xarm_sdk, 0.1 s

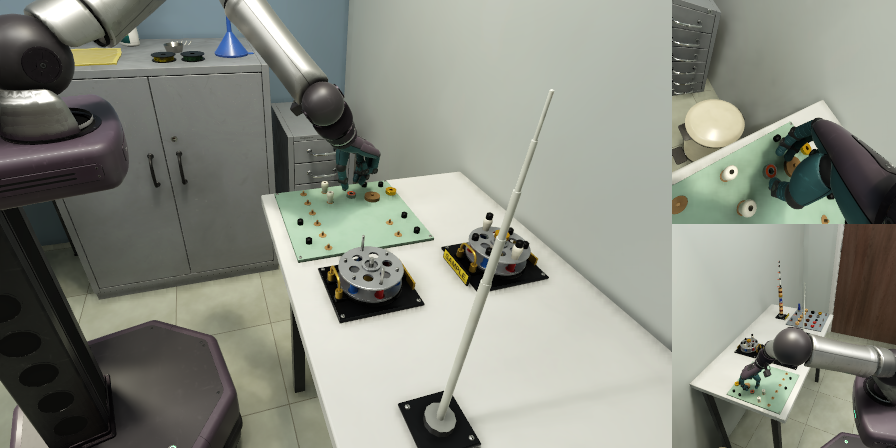R 593 -74 40, 0 0 -100, 96 29 0, 30, tips 15 24 124, 24 68 125, 7 69 125, -10 41 66, -21 39 60. Base. Camera 151 -760 486, 42 71 -57, 87 -48 4
arm.set_servo_cartesian([592.6, -74.4, 39.9, -180.0, 0.2, 106.8])
arm.set_gripper_position(262)
arm.move_thumb(15.0, 24.2, 124.1)
arm.move_index(23.7, 68.5, 124.8)
arm.move_middle(6.6, 69.2, 124.8)
arm.move_ring(-9.9, 40.7, 65.7)
arm.move_little(-20.9, 39.2, 59.6)
base.move(0.0, 0.0, 0.0)

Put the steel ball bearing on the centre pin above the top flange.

arm.set_servo_cartesian([592.9, -75.3, 18.9, -179.9, 0.2, 106.8])
arm.set_gripper_position(263)
arm.move_thumb(14.9, 24.1, 124.1)
arm.move_index(23.7, 67.7, 125.2)
arm.move_middle(6.6, 69.3, 124.8)
arm.move_ring(-10.0, 40.4, 65.1)
arm.move_little(-21.3, 39.3, 59.8)
base.move(0.0, 0.1, 0.0)
